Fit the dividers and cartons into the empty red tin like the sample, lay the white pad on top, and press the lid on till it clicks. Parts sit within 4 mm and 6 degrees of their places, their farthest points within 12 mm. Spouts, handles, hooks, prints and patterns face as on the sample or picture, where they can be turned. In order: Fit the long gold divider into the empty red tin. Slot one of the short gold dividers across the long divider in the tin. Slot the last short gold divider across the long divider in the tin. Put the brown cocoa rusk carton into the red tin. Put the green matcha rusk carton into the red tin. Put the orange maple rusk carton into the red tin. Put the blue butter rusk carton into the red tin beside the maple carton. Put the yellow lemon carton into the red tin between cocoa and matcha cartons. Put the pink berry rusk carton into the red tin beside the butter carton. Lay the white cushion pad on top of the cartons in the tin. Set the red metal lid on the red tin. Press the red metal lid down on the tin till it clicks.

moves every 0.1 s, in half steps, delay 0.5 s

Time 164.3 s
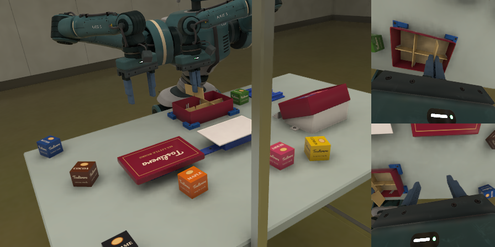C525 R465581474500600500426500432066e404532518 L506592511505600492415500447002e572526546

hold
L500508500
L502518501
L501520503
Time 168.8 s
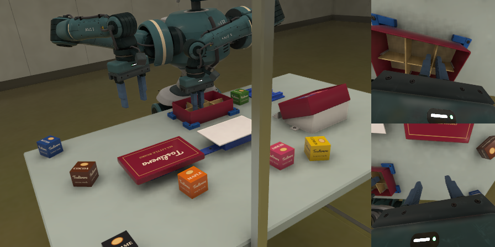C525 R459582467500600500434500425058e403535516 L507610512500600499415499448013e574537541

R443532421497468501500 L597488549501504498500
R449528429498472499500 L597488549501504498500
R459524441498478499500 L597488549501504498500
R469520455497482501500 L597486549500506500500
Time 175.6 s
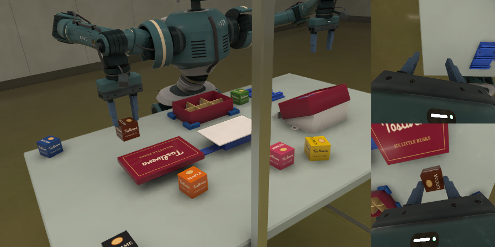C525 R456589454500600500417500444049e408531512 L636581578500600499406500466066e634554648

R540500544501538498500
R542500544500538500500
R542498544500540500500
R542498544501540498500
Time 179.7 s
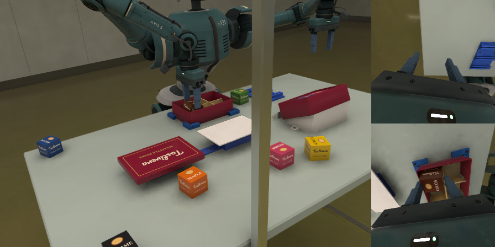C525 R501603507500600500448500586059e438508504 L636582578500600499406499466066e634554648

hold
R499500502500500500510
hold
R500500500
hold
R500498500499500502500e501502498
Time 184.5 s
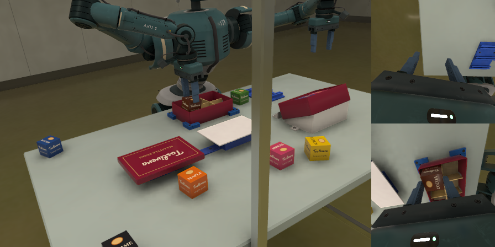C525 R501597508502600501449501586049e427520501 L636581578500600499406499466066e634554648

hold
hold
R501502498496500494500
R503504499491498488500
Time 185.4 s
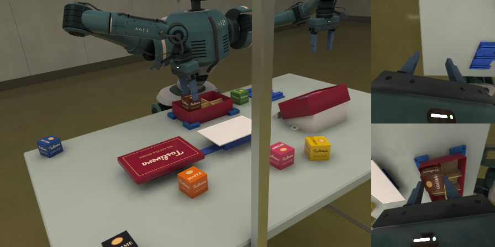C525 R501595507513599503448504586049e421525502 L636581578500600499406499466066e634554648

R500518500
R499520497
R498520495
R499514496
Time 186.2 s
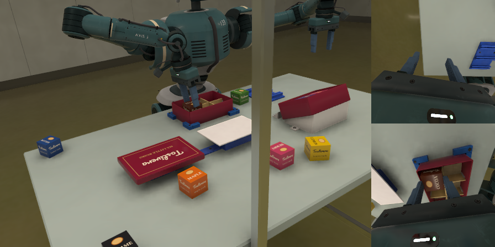C525 R501602508515599501448507585049e421527501 L636581578500600499406499466066e634554648

R500500500
hold
hold
R498490499500498500500e493510502 L491496497500500500492
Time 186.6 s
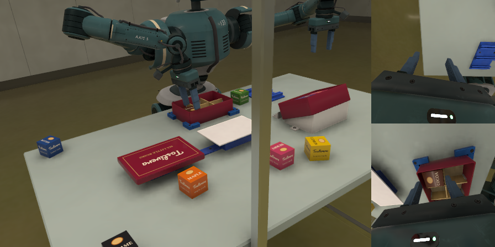C525 R501603507515599501448508585057e421527501 L636581578500600499406499466066e634554648

R495482496502494501500e486514504 L477494492
R488478492502484501500e480512510 L455498482500496500500
R480480484499474502509e476514513 L433506474500492500500
R476482479499468504500e475522510 L414516468500490500500
R474482476499464504500 L404520464502490501500
R473484475499462504500 L401522463502490501500e516466444
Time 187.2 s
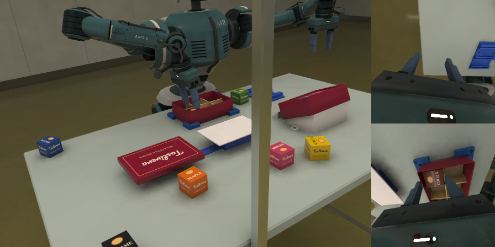C525 R501602507515599501447508584057e420528501 L635581578500600499406499466059e634554648

R472486477499462504500 L401522463499490502500e512460436
R472486477499462504500 L401522463497490501500
R472486477499462504500 L401522463499490502500
R473488475499462504500 L401522461499490502500
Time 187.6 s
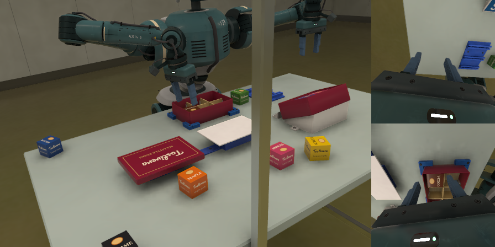C525 R497597503513599504431507572066e415532503 L620583572500600500408500460058e636551643

R473488475497462503500 L399522460499490502500
R473486475497462503500 L399522460499490502500e480458383
R473486475497462503500 L399522460499490502500e468458381
R473488475497462501500 L401520461499490502500
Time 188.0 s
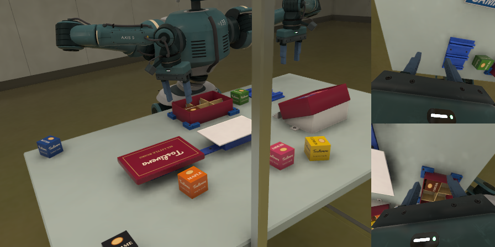C525 R491594499510599506415506553066e411536505 L601587565500600500411500454058e639543629

R473488475497462501500 L403522462499490502500
R473486475497462503500 L411520464497492501500
R473486475497462503500 L420520468497492501500
R473486475497462501500 L433518472499494502500
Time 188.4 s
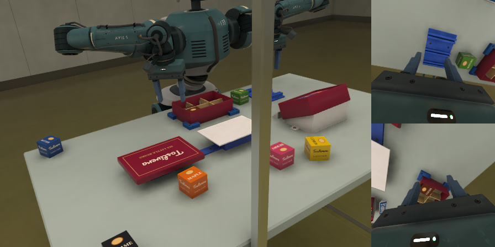C525 R485591493506600506403504524066e409540507 L578592555500600500415500447058e637535605

R473488474496462501500 L449514478499494502500
R473488474496462501500 L467512486
R473486475497462501500 L483510494
R474486476497462501500 L494506498500500500500
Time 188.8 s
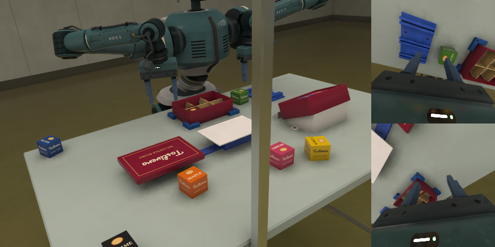C525 R479588488503600506400503496066e407543508 L558597548500600500419500442058e627529581

R474486476496462501500
R476488477496464501500
R478490479496468501500
R483490483497474501500
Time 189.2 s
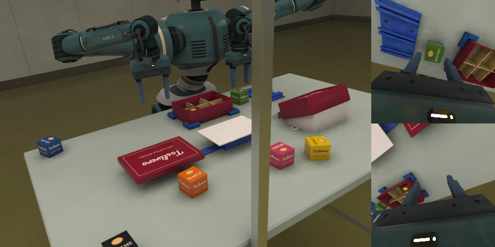C525 R473586483501600504405502468066e405546509 L548600544500600500421500439058e618529568

R486492486498480499500
R491496490500486500500
R494498494500492500500
hold
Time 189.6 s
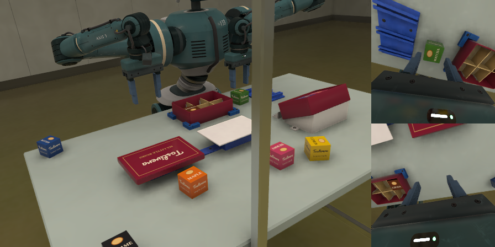C525 R468583477500600501417501444066e404548510 L548600544500600500421500438058e618529567

hold
hold
L498508499
L499516497e496500494
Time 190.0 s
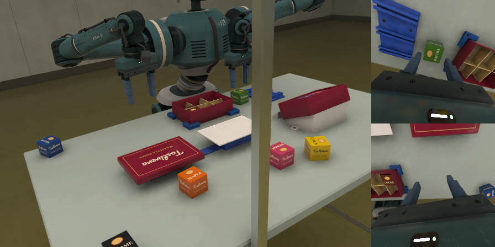C525 R465581475500600500426501433066e403550511 L548600544500600500421500439058e618529567

L498526499
L500530500
L500524500
L500514500
L500508500
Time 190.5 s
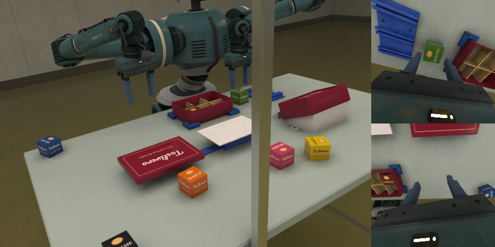C525 R465581475500600500426500433066e403550511 L548602544500600500421500439058e618529567

hold
L500500500
L500498500500500500497
hold
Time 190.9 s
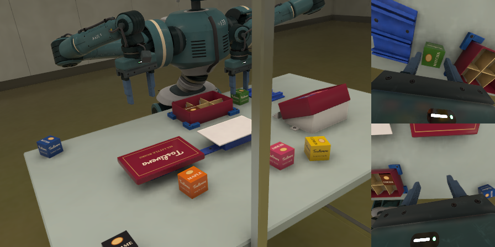C525 R465581475500600500426500433066e403549511 L548607544500600500421500439058e617531565

L500500500500500500497
hold
L500500500500500500497
hold
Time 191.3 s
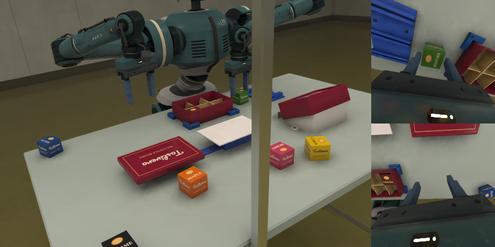C525 R465581475500600500426500433066e403549511 L548607544500600500421500439058e617532565

hold
hold
L500500500500500500497
L500500500500500500496
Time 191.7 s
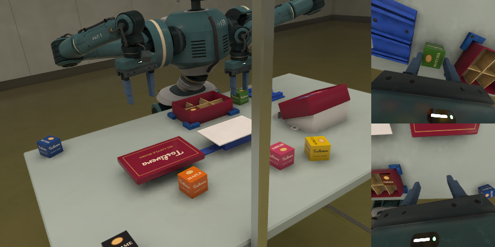C525 R465581475500600500426500433066e403549511 L548607544500600500421500439052e617532565

L500500500500500500509
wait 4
L500488500
L500472500500502500500
L497450497500508500500
L494436492500514500500
L492442487500524500500
L486460485500534500500
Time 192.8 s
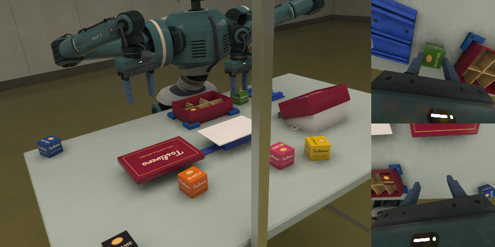C525 R465581475500600500426500433066e403549511 L548607544500600500421500439049e617532565

L485476482500538500500
L483484481500538500500
L483490481500538500500
L483494483500538500500
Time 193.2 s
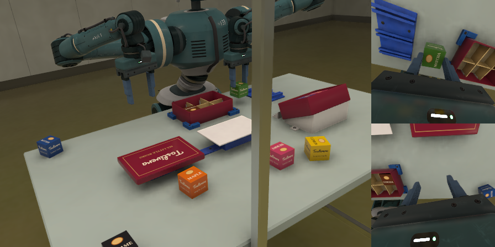C525 R465581475500600500426500433066e403549511 L547598543500600500418500443049e617528567

L484496484500538500500
L485498482498538499500e486506485
L485500482498536499500e484502486
L485500482500536500500
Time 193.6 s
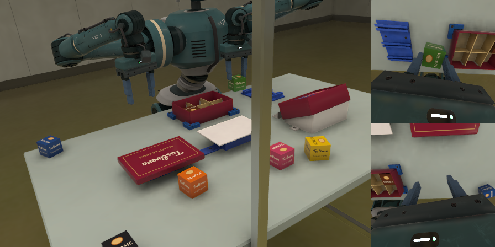C525 R465581475500600500426500433066e403549511 L544591539500600500406500467049e614527565

L485500482500538500500
L485500482499538502500
L483500481499538502500
L483500483500538500500
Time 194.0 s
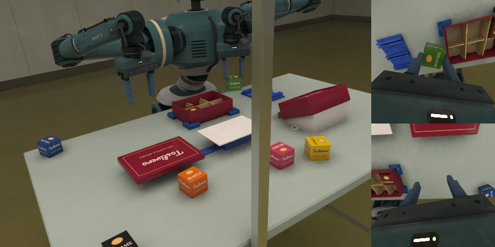C525 R465581475500600500426500433066e403549511 L541590536500600500400500491049e611529561

L483500483498538499500
L485500482498538499500
L485500482500538500500
L485500482500538500500
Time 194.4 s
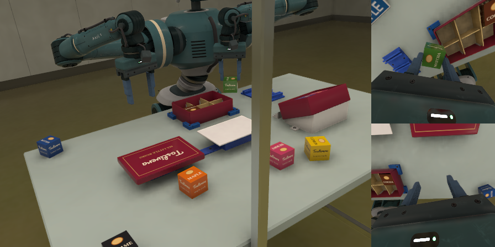C525 R465581475500600500426500433066e403550511 L537590532500600500402500522049e608531558

L485500482500536500500
L485502482500536500500e483504488
L484502484500534500500
L486502486498532499500
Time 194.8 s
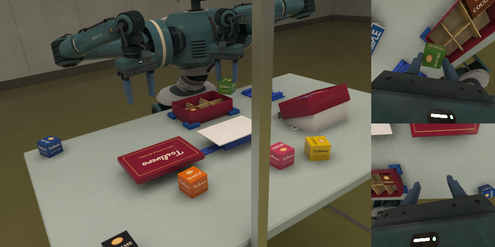C525 R465581475500600500426500433066e403550511 L534590528500600499413500549049e605534554

L489502490500526500500
L493504491500520500500
L496504494500512500500
L497504497500506500500
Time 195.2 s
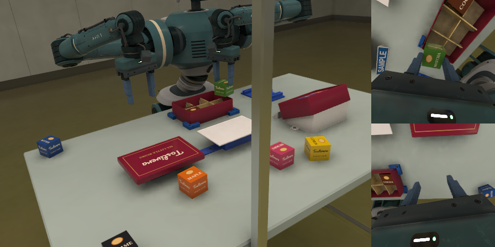C525 R465581475500600500426500433066e403549511 L531590524500600500429500571049e601536551

L499504497500504500500
hold
L500500500
hold
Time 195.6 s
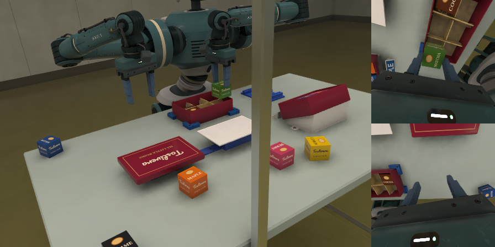C525 R465581475500600500426500433066e403549511 L528591522500600500445500583049e598537549

L499500502
L497508503
L495516502
L495522502
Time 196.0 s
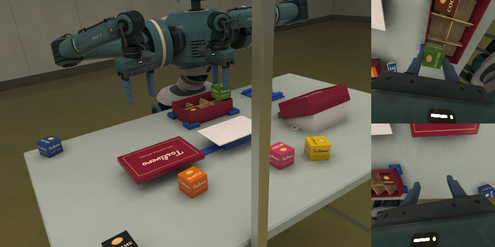C525 R465581475500600500426500433066e403549511 L528592521500600500448500585049e598538549

L497524501
L497522501
L496518501
L496518501
L500518500
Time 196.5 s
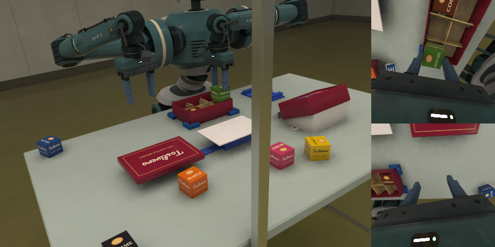C525 R465581475500600500426500433066e403549511 L527594522500600500448500585049e598539548

L502520501
L504522499
L504516499
L503506499500500500510
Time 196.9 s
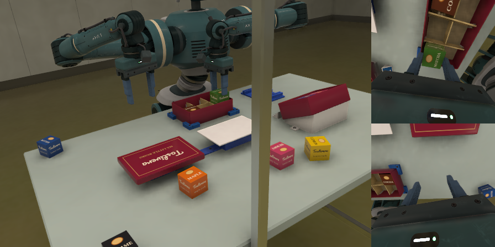C525 R465581475500600500426500433066e403549511 L526599522500600500448500585049e597541547

L503500499500500500509
hold
L500500500
hold
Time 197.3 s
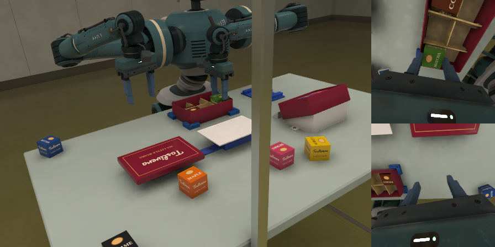C525 R465581475500600500426500433066e403549511 L527603522500600500448500585049e598543547

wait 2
R505498491498500499491 L507492505500498500500
R512496477496500499500 L520484509500494500508
R523502453495502496500e518470485 L543478522500484500500e543480528
R533512429492504493500 L566478534500476500500e564476546
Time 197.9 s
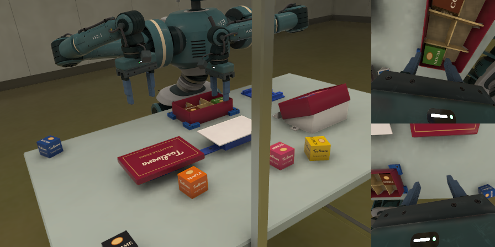C525 R465581475500600500426500433066e403549511 L527603522500600500448500585058e598544547

R541520413490504492500 L585480543500470500500
R547524404488504492500 L593480548500466500500
R549528398487504489500 L597482549502464501500
R549530398487504489500 L597484549502466501500
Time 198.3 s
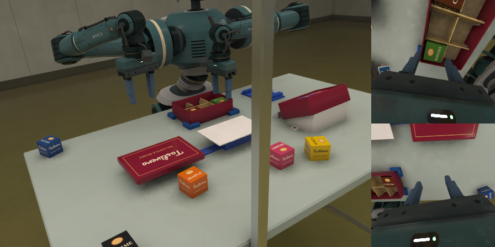C525 R467581471501600498426500433057e404547510 L530601523500600500445500583066e600543548

R546528400486504491500 L597484551501466498500
R549528398486504491500 L598484552501464498500e564496607
R549528398486504491500e567502456 L599484550503464499500
R548528400486504491500e570508457 L599484550502464501500
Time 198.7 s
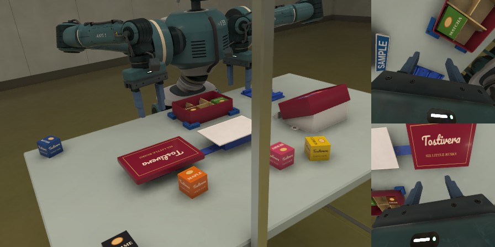C525 R476585453507599492424500435057e412538504 L548597533499600499427500569066e615539560

R543528407488504492500e572504464 L597484549501466498500
R537522418488502492500e568506469 L597482549501466498500
R530520432490502492500 L597482549503464499500
R523518447493502495500 L597484549502464501500
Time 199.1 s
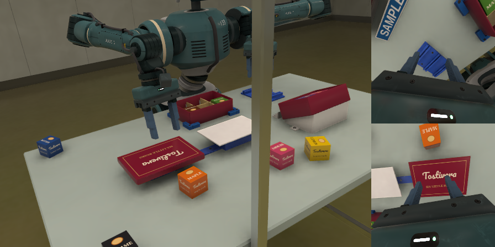C525 R485590434513598484422500437057e425532496 L567594542500600499414500550066e631539582

R516514465495502496500 L597484549501466498500
R509510482 L599482550501466498500
R503504492 L599482550501464498500
L598482547501464498500
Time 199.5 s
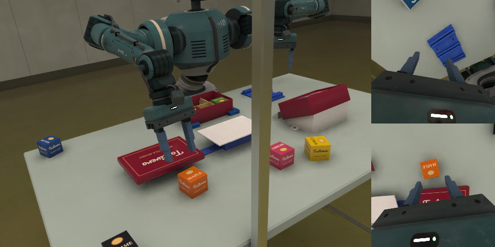C525 R496597413519595476421500439057e441533487 L590589554499600499403500523066e639542607

L590484545501468498500
L582486539501472498500
L567488532501476498500
L553490525501480498500
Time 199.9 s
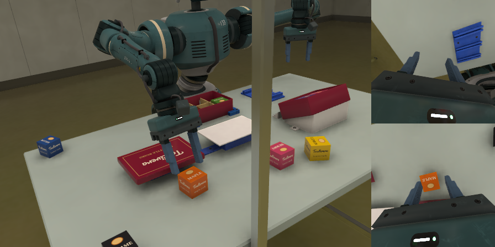C525 R499600406521594473420501440057e447537484 L611586565499600499400499497066e639548631

L535494516500488500500
L522498510500492500500
L511498504
hold
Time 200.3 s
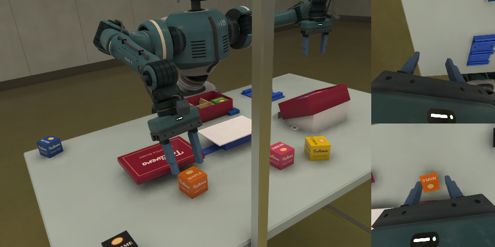C525 R499600406521594473420500440057e448537484 L629583575499600499403499474066e636553644

hold
hold
R507506505
R514512509
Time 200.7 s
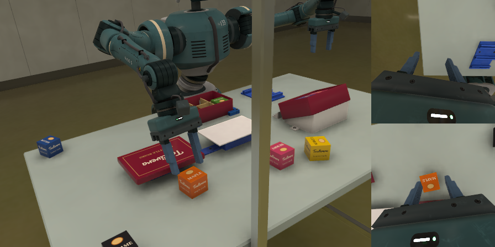C525 R499600406521594473420500440057e448537484 L636582578499600499406499466066e634555648

R514522509500498500500
R510530508
R505528504
R501518503
hold
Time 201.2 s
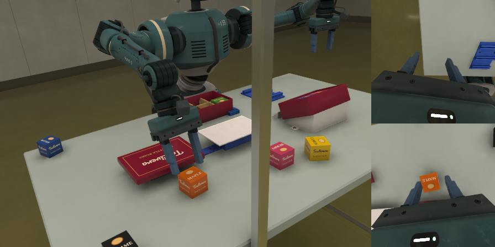C525 R499600406521594473420501440057e448537484 L636581578500600499406499466066e634555648

R500502500
hold
R502500501500500500497
R500500500500500500496
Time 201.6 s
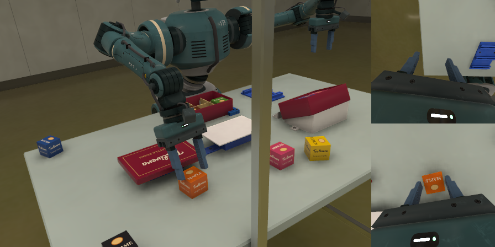C525 R501605408521594473421501439057e448538484 L636581578500600499406499466066e634555648

hold
R500500500500500500497
hold
R500500500500500500497
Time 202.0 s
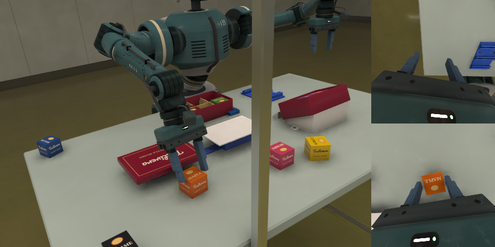C525 R501606408521594473421501439057e448539483 L636581578500600499406499466066e634555648

hold
hold
hold
hold
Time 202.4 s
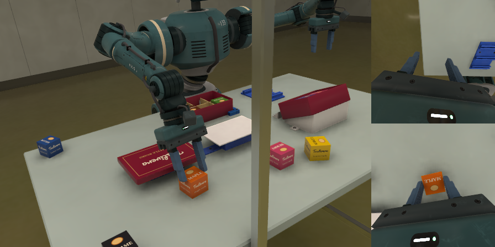C525 R502606408521594473421501439050e448539483 L636581578500600499406499466066e634555648

R500486500
R501472503500498500500
R502450513500488500500
R501438528500478500500
R499444538500470500500
R499462546500466500500
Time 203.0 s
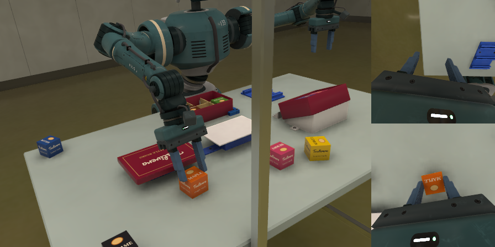C525 R502606408521594473421501439049e448539483 L636581578500600499406499466066e634555648

R501476551500462500500
R501484551500460500500e469486517
R499490551500462500500e474488514
R499494551502462501500
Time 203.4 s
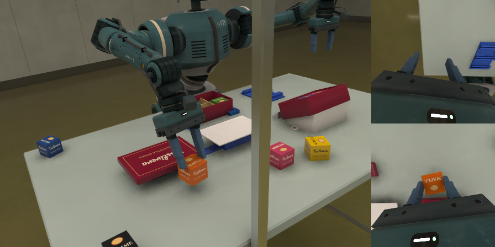C525 R502597411523594475426500433049e445535485 L636581578500600500406499466066e634555648

R499498551502462501500
R501498551500462500500
R500498553500462500500
R498500552502462501500
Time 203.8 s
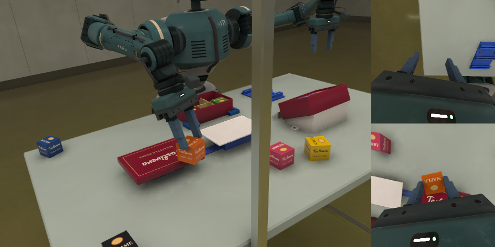C525 R501591420529594480444500417049e437532489 L636581578500600499406499466066e634555648

R497500550503462499500
R499500551503460499500
R498500552500460500500
R498500552500462500500
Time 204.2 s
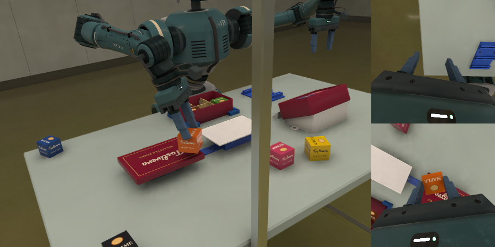C525 R501590431533594489469500405049e431532492 L636581578500600500406499466066e634555648

R497500552500462500500
R497500550500462500500
R497500550502462501500
R497498552502462501500
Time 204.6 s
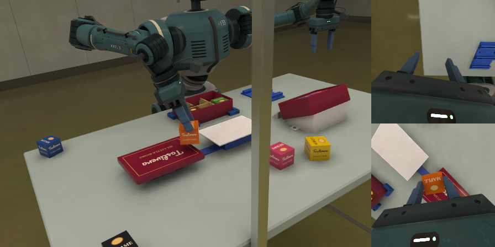C525 R501590444535594500501500400049e426534494 L636581578500600499406499466066e634555648

R497498552500462500500
R497500552500462500500
R495500549500462500500
R495500549502462501500
